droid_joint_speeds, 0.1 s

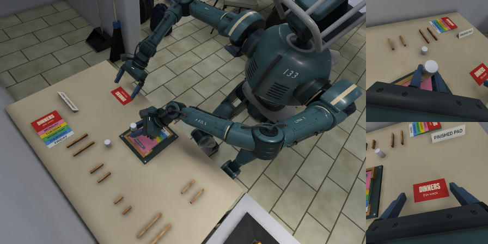R joints 66 81 -84 106 62 -35 -151, 517 -404 47, 66 10 -75, 16 -99 0, 110. L joints 91 -5 -110 67 53 -41 -113, 605 -161 83, 64 -38 -67, -51 -86 0, 22. Torso joints 337. Base. Camera 757 221 797, -41 -37 -84, -80 58 13

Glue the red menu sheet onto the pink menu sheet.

[-0.05, -0.03, -0.02, -0.10, 0.01, 0.09, -0.04, 0.00, 0.00, -0.08, -0.01, -0.12, 0.21, -0.05, -0.20, 1.00, 0.000, 0.000, 0.000, 0.00]
